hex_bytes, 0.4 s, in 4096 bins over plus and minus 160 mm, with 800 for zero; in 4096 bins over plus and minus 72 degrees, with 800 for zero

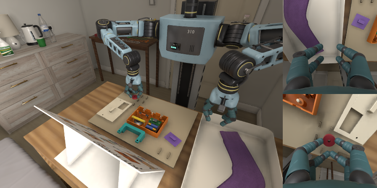R -60 495 678, 0 100 2, -99 0 14, 25, tips 18 -22 130, 19 19 131, -19 6 126, -19 -6 127. L 269 408 390, 2 100 3, -85 0 53, 32, tips 19 24 131, 19 -24 131, -19 -24 131, -19 24 131. Base. Camera 563, -3 59 81, 100 4 0

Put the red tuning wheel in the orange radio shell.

B124147F18078019B5E7D7FF7D981780083181680082F8138007CD8198047F8804800800800B4A800800800800800800800800800800800800800800800
